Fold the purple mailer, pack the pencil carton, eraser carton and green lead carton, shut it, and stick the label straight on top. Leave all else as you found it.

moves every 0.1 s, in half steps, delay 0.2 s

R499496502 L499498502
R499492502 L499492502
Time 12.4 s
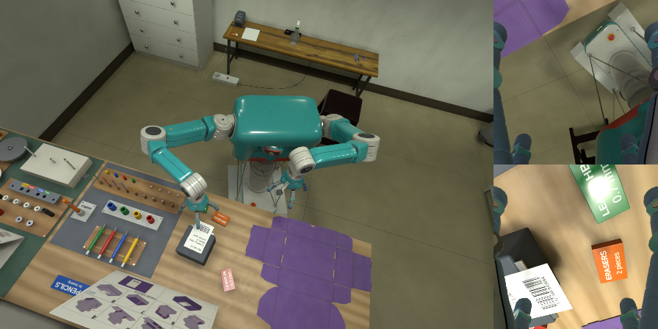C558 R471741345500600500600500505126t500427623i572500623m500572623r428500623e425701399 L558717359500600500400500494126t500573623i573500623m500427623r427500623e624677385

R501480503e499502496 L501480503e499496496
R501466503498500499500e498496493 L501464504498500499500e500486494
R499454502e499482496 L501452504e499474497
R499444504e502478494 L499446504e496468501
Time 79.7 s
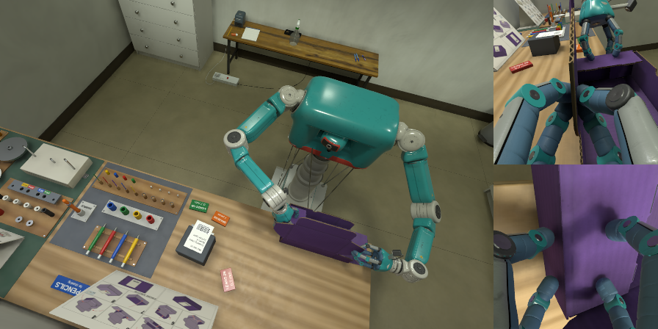C558 R563748336542590487541469414054t500468623i541500624m500536624r469500623e508708405 L621731303405500532525440576000t500506622i508500622m500493623r492500623e712735347

R508528501513500536500i492500499
R508538501512500538500i492500500m500498501e543480462
R506546500514500539500i492500500m500498501
R504556501513500536500t500501500i498500501m500500501r501500500
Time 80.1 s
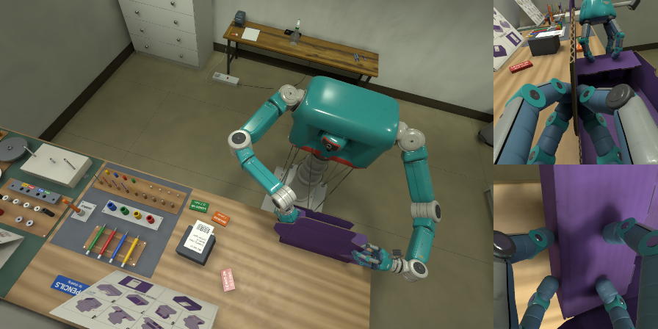C558 R565749335523597492546482413053t500468623i536500622m500535623r469500623e514702399 L621731304405501532525440576000t500507622i508500622m500493623r492500623e712735347

R504558499509500529500t500506498i495500499m500493498r508500498
R501540503504500518500t500508498i493500499m500491498r510500498
R499534504
Rm500490498r510500498
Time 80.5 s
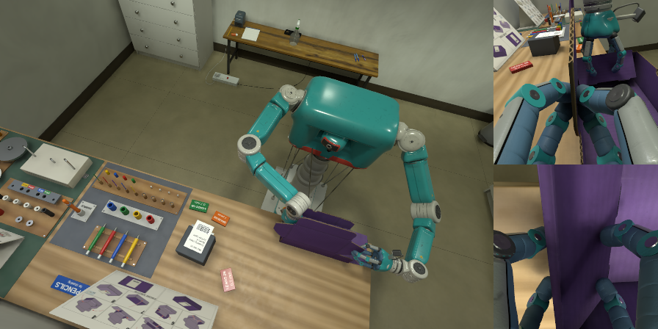C558 R566755335503600498548497412054t500468623i535500622m500535623r468500623e521702394 L621731304405501532525440576000t500507622i508500622m500493623r492500623e712735347

Rt500509498i490500499m500489498r511500498
R499532504505500504500i489500499m500488498r513500497
Rt500511497i488500498m500486497r514500496
Ri486500498m500485497r515500496
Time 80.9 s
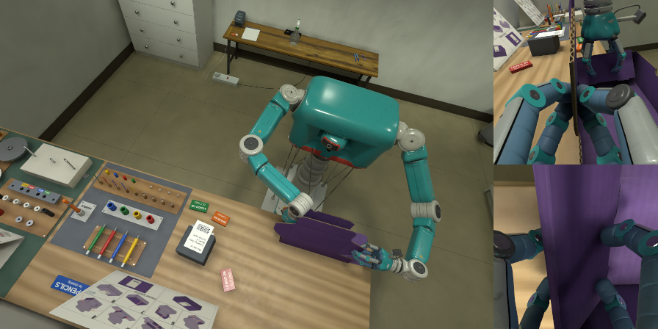C558 R566756335501600498548498412053t500468623i535500622m500535623r468500623e522702393 L621731304405500532525440576000t500507622i508500622m500493623r492500623e712735347

R499530504t500512497i485500497m500484496r516500496
Rt500513496i484500496m500483495r517500495
R497528503t500513496i483500496m500482495r518500495 Li475499481m499530475
R496528505t500514495i481500495m500480494r519500494
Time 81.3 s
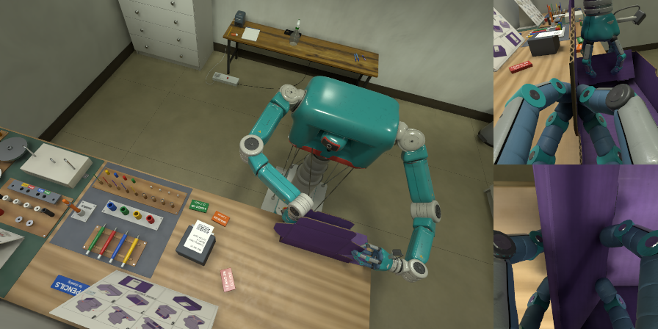C558 R565756335501600499548498412051t500469623i534500622m500534622r470500622e522702393 L621731304405500532525440576000t500507622i508500622m500493623r492500623e712735347

R496526505t500515495i480500494m500479493r520500493
R494526504t500515495i479500494m500478493r521500493
Rt500516494i477500493m500476492r522500492
R492526506t500517494i476500492m500475491r523500491
Ri475500492m500474491r524500491
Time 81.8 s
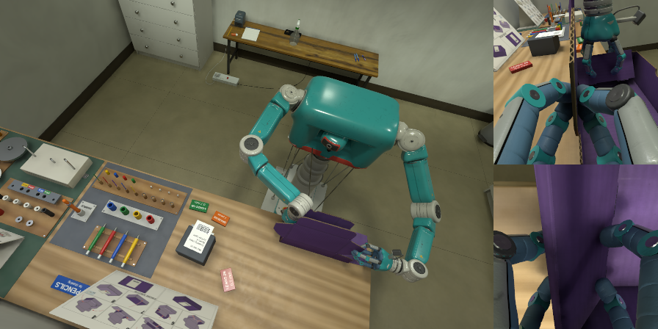C558 R565756335501600499548498412050t500470622i534500622m500534622r470500622e522702393 L621731304405500532525440576000t500507622i508500622m500493623r492500623e712735347

R492524506t500518493i474500491m500473490r525500490
R489524507t500519493i472500490m500472489r526500489
Rt500519492i471500489m500470488r527500488
R489524507t500520491i470500488m500469487r528500487
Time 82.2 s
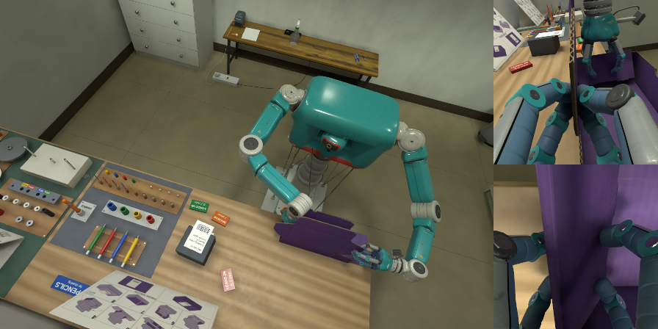C558 R565756335501600498548498412049t500471622i534500622m500534622r471500621e521702394 L621731304405500532525440576000t500507622i508500622m500493623r492500623e712735347

R487522506
Rt500521491i468500487m500467486r530500486
R487526506t500521490i467500485m500466484r531500485
R487530506t500522490i466500485m500465484r532500484
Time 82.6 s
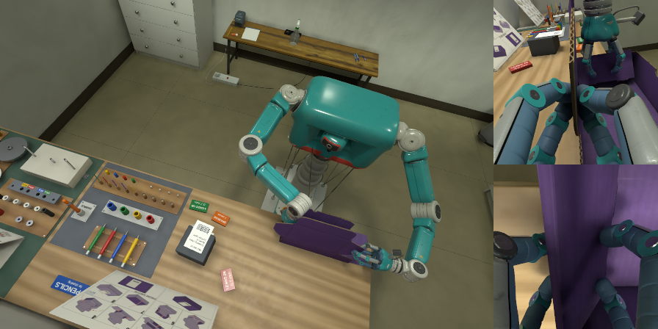C558 R565756335502600498548498412048t500472622i534500622m500534622r472500621e521702394 L621731304405500532525440576000t500507622i508500622m500493623r492500623e712735347

R487536506t500523489i465500484m500464483r532500483
R487540506t500523489i464500483m500463482r533500482 Li475499482m499530475r530499475
Ri463500482m500462481 Li475499482m499530475r530499475
R489540507 Li475499482m499530475r530499475
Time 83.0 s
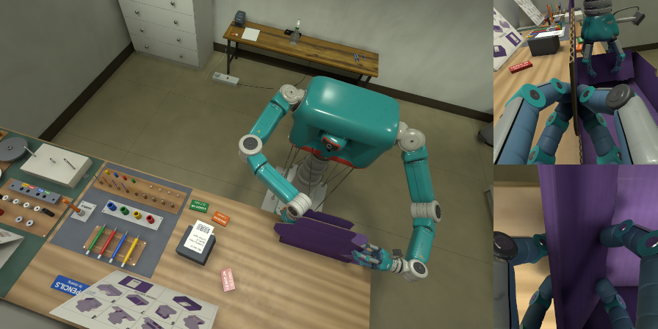C558 R565756335502600498548497412047t500473621i534500622m500534622r473500621e521702394 L621731304405500532525440576000t500507622i508500622m500493623r492500623e712735347

L499502497i475499482m499530475r530499475
Li475499482m499530475r530499475
Ri464500483m500463482r532500483 Li475499482m499530475r530499475
R492538506t500521490i466500484m500465483r531500484 Li475499482m499530475r530499475
R494536504t500520491i467500486m500466485r530500485 Li475499482m499530475r530499475
R494534504r529500486 Li475499482m499530475r530499475
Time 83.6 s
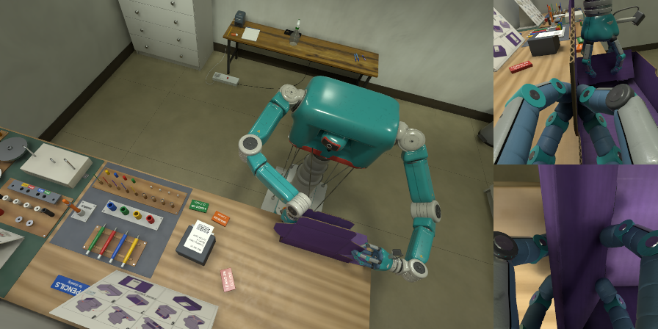C558 R565757335503600498548497412047t500473621i534500622m500534622r473500621e521702394 L621731304405500532525440576000t500507622i508500622m500493623r492500623e712735347

R494532504i468500487m500467486 Li475499482m499530475r530499475
R494512504t500519492 Li475499482m499530475r530499475
R494482504 Li475499482m498530475r530499475
R494454504i469500487m500468486r528500487 Lt499481486i475499482m498530475r530499475
R494432504t500519492i473500489m500472488r527500487 Lt499481486i475499482m498530475r530499475
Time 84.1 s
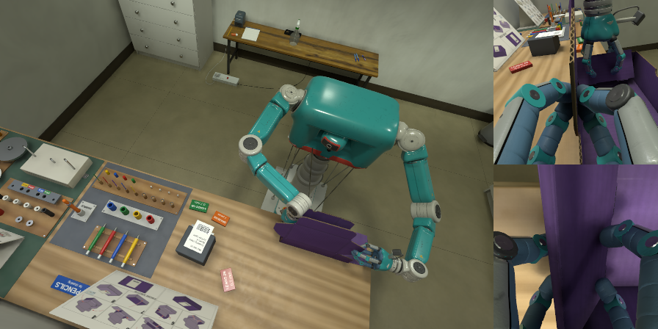C558 R565756335502600499548498412047t500473622i533500622m500533622r473500621e521702394 L621731303405500532525440576000t500506622i508500622m500493623r492500623e712735347

R485446507t500517493i480500492m500479491r525500489 Lt499481486i475499482m498530475r530499475
R471470509t500514494i486500495m500486495r521500491e481476510 Li475499482m498530474r530499475
R469494508t500509497i492500498m500491498r515500494 Li475499482m498530474r530499475
R481508506t500503499i498500500m500496499r507500497 Lt499481486i475499482m498530474r530499475
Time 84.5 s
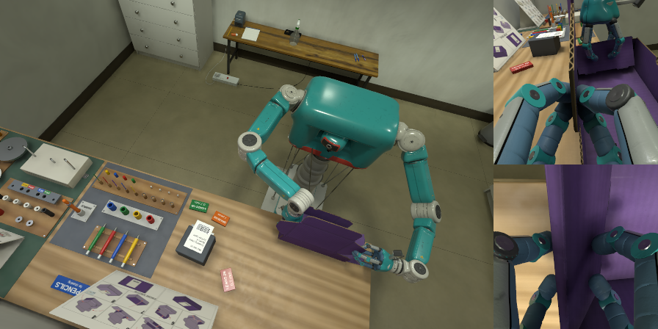C558 R562746336502600499548499412038t500474622i525500620m500525620r474500622e518696395 L621731303405500532526440575000t500506622i508500622m500493623r492500623e712735347

R490518505t500499501i502500501m500499500r501500500 Lt499481486i475499482m498530475r530499475
R492522504t500497501i504500501m500501500r497500501 Lt499481486i475499482m498530475r530499475
R493522502t500496501i505500501m500501500r495500501 Lt499481486i475499482m498530475r530499475
R497520501t500494502i503500502m500501502r492500503 Lt499481486i475499481m498530474r530499475
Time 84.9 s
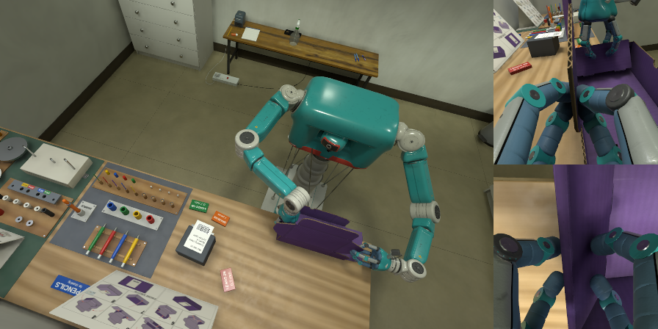C558 R559748337501600500548499412038t500477621i526500621m500528622r479500621e517697396 L620731304405500532525439575000t500506622i508500622m500493623r492500623e712735347

R497516503 Lt499481486i475499481m498530474r530499475
R497512503t500497501r496500501 Lt499481486i475499481m498530474r530499475
Lt499481486i475499482m498530475r530499475
Rm500497501r499500500 Lt499481486i475499482m498530475r530499475
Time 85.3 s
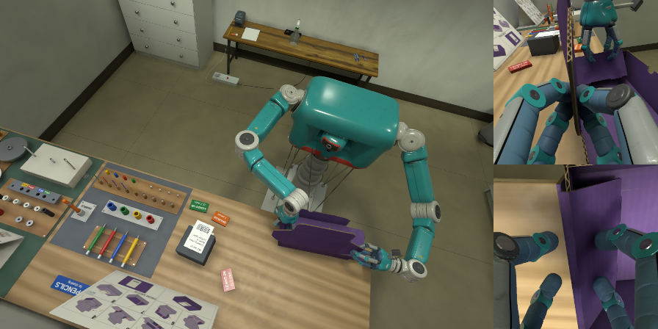C558 R560750337501600499548499412048t500471623i530500623m500532623r472500623e517698396 L620731304405501532525439575000t500507622i508500622m500493623r492500623e712735347

R500498500500500500500 L500498500500500500500t499481486i475499481m498530475r530499475
Rm500496501 Lt499481486i475499481m498530475r530499475
Rm500496500 Lt499481486i475499482m498530475r530499475
Lt499481486i475499482m498530475r530499475
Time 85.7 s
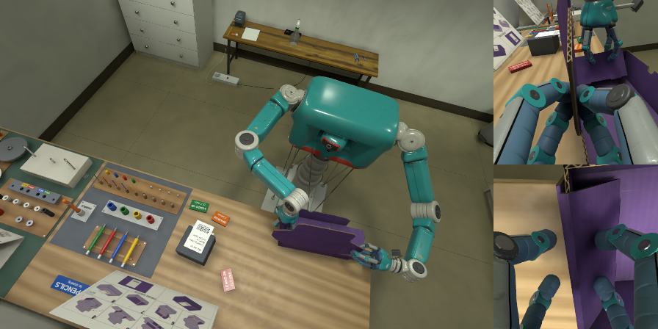C558 R560750337501600499549498413048t500470623i530500623m500531624r470500623e517698396 L620731304405501532525439575000t500506622i508500622m500493623r492500623e712735347

Rm500496499 Lt499481486i475499482m498530475r530499475
R497498503 Lt499481486i475499482m498530475r530499475
R494494506503502503500 L502500501t499481486i475499482m498530475r530499475
R493496508m500495498 Lt499481486i475499482m498530475r530499475
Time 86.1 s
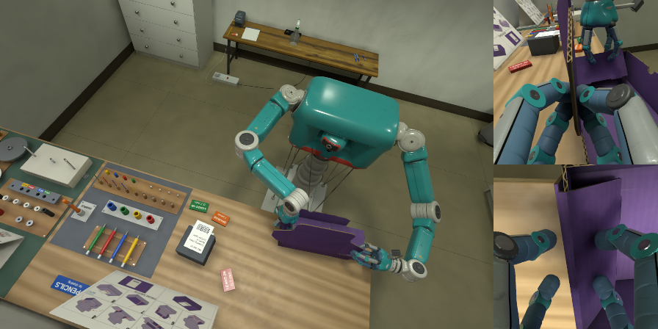C558 R560750337501600499549498413047t500470623i529500623m500531624r470500623e517698396 L620731304405501532525439575000t500506622i508500622m500493623r492500623e712735346

R494506504 Lt499481486i475499482m498530475r530499475
R497512503502502501500 Lt499481486i475499482m498530475r530499475
R497510503m500493498 Lt499481486i475499482m498530475r530499475
Lt499481486i475499482m498530475r530499475
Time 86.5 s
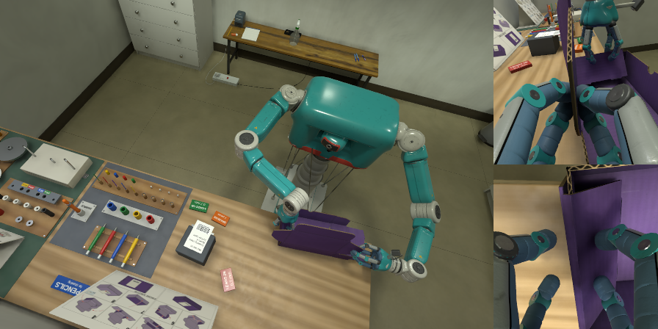C558 R559750337500600499548499412048t500470623i529500623m500532623r470500623e517698396 L620731304405501532525439575000t500506622i508500622m500493623r492500623e712735346

Lt499481486i475499482m498530475r530499475
Rm500493499 Lt499481486i475499482m498530475r530499475
R496508505 Lt499481486i475499482m498530475r530499475
R496510505 Lt499481486i475498482m498530475r530499475
R494512504m500492499 Lt499481486i475498482m498530475r530499475
R495514502 Lt499481486i475498482m498530475r530499475
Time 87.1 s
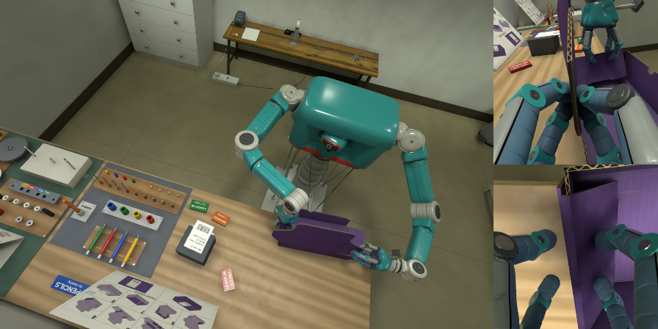C558 R560751338501600499548499412047t500470623i529500623m500531623r470500623e517698396 L620731304405500532525439575000t500506622i508500622m500493623r492500623e712735346

R494516504 Lt499481486i475498482m498530475r530499475
R492518504 Lt499481486i475498482m498530475r530499475
R492516504 Lt499481486i475498482m498530475r530499475
Lt499481486i475498482m498530475r530499475
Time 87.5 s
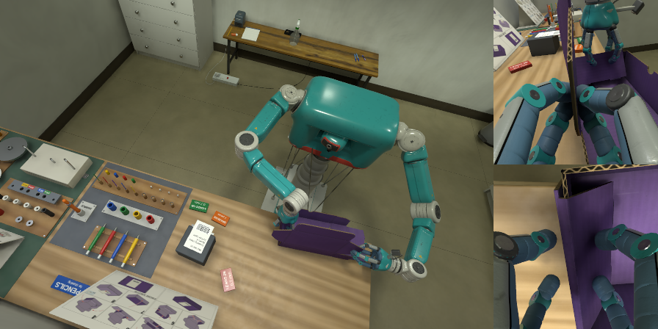C558 R560752338501600499548499412047t500470623i529500623m500531623r470500623e517699396 L620731304405500532525439575000t500507622i508500622m500493623r492500623e712735346

Rm500492500 Lt499481486i475498482m498530475r530499475
R490512503 Lt499481486i475498482m498530475r530499475
Lt499481486i475498482m498530475r530499475
R490512503 Lt499481486i475498482m498530475r530499475
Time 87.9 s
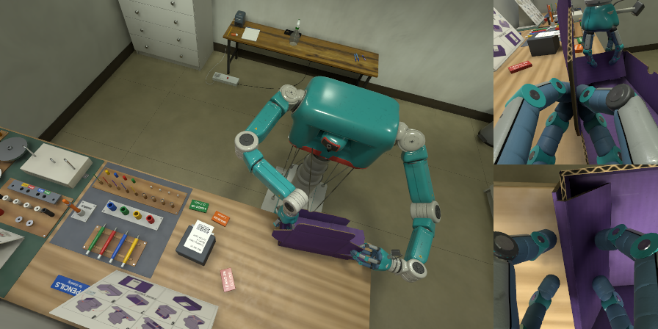C558 R560752338501600499548498413047t500470623i529500623m500530623r470500623e517699396 L620731304405500532525439575000t500507622i508500622m500493623r492500623e712735347

R490516503 Li475498482m498530475r530499475
R490518505 Li475498482m498530475r530499475
R490520505 Li475498482m498530475r530499475
R488522504 Li475498482m498530475r530499475
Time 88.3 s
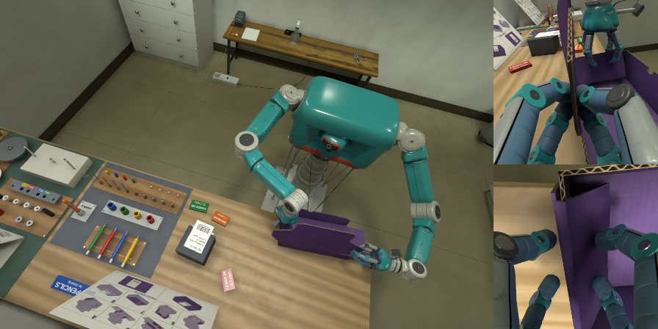C558 R560753338501600499549498413047t500470623i529500623m500530623r470500623e517700396 L620731304405500532525439575000t500507622i508500622m500493623r492500623e712735346

R488522504 Li475498482m498530475r530498475
R488522504m500491499 Li475498482m498530475r530498475
Rm500490498 L504502499i475498482m498530475r530498475
Rm500489498 Li475498482m498530475r530498475
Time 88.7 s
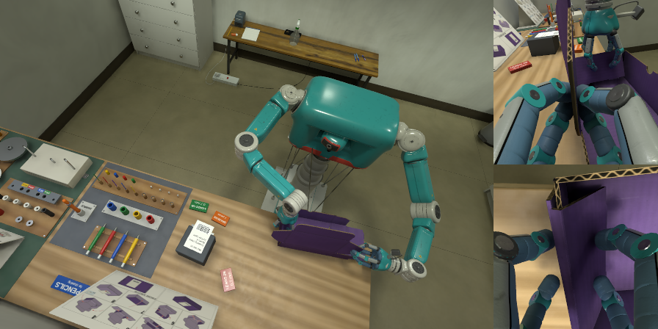C558 R560754338501600498549498413048t500470623i529500623m500532624r470500623e517701396 L620731304405500532525439575000t500507622i508500622m500493623r492500623e712735347

Li475498482m498530475r530498475
R489514502 Li475498482m498530475r530498475
Rm500488497 Li475498482m498530475r530498475
Li475498482m498530475r530498475
R488516504m500488497 Li475498482m498530475r530498475
R488518504 Li475498482m498530475r530498475
R488522504m500487498 Lt499481486i475498482m498530475r530498474
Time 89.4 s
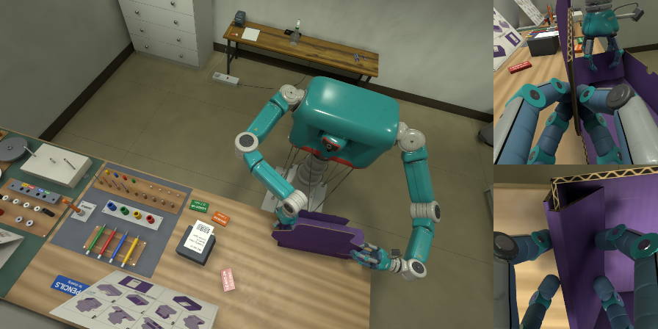C558 R560755337501600498549498413048t500470623i529500623m500531623r470500623e517701396 L620731304405500532525439575000t500507622i508500622m500493623r492500623e712736347

R488524504 Lt499481486i475498482m498530475r530498474
R487524506 Lt499481486i475498482m498530475r530498474
R485522505 Lt499481486i475498482m498530475r530498474
R486518504m500485497 Lt499481486i475498482m498530475r530498474
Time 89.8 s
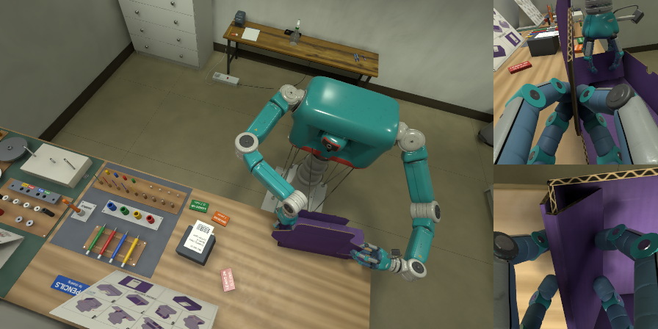C558 R561756337501600498549498413048t500470623i529500623m500532623r470500623e517702396 L620731304405500532525439575000t500507622i508500622m500493623r492500623e712736347

R486516504 Lt499481486i475498482m498530475r530498474
Rm500484497 Lt499481486i475498482m498530475r530498474
Lt499481486i475498482m498530475r530498474
R486516504505502504500t500497500i504500500m500487497r497500500 Lt499481486i475498482m498530475r530498474
R493510502505490504500t500488500i512500500m500497499r488500500 Lt499481486i475498482m498530475r530498474
R500500500505478504500t500487500i514500500m500502500r486500500 Lt499481486i475498482m498530475r530498474
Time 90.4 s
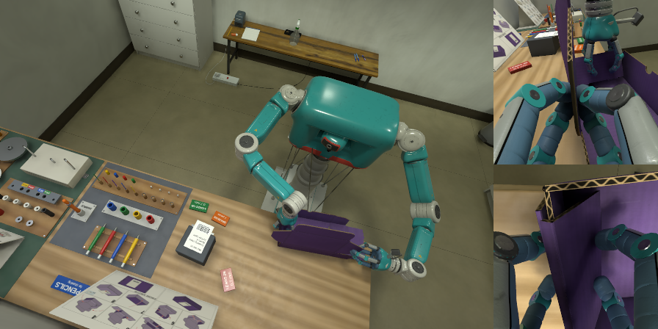C558 R561757337502600498549497413048t500470623i530500623m500532623r470500623e517702396 L620731304405500532525439575000t500507622i508500622m500493623r492500623e712736347

R503494497502484494500m500504500 Lt499481486i475498482m498530475r530498474
R506486494500496481500m500505500 Lt499481486i475498482m498530475r530498474
R504482495497502471500m500506500 Lt499481486i475498482m498530475r530498474
R503480497496502469500i501500500m500507500r499500500 Lt499481486i475498482m498530475r530498474
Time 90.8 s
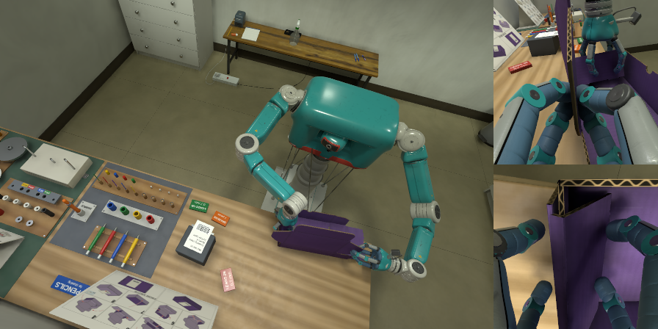C558 R561757337505600499558496419063t500457623i542500623m500534623r458500623e517703397 L620731304405500532525439575000t500507622i508500622m500493623r492500623e712736347

R501480498495500466500m500506500 Lt499481486i475498482m498530475r530498474
R500480500496500464500m500505500 Lt499481486i475498482m498530475r530498474
R497480503494502464500m500504500 Lt499481486i475498482m498530475r530498474
R497480503494502464500m500503500 Lt499481486i475498482m498530475r531498474
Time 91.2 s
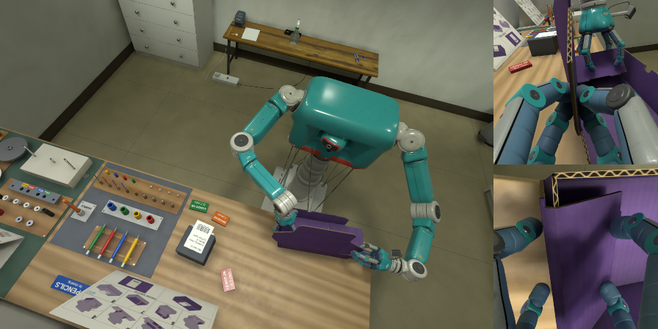C558 R562753336529596496555480419072t500457623i544500623m500542623r456500623e511707402 L620731304405500532525439575000t500507622i508500622m500493623r492500623e712736347

R496480505494500462500e475522529 Lt499481486i475498482m498530475r531498474
R496484505494500462500m500499500 Lt499482486i475498482m498530475r531498474
R494486506492500463500m500499500 L499500502t499482486i475498482m498530475r531498474
R492492510489500464500 Lt499482486i475498482m498530475r531498474
